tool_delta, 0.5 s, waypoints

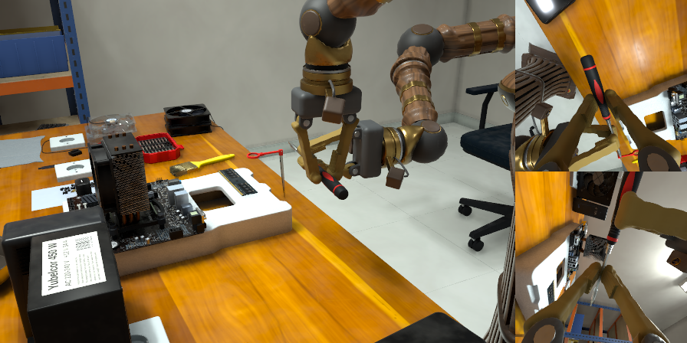R 68 293 756, -97 0 -25, 0 -100 0, 3. L 86 285 675, 0 100 0, -97 0 -25, 14. Camera 1193, -1 39 92, 100 3 0

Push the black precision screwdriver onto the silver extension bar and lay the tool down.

R499500500500500500523 L501501499500500500486
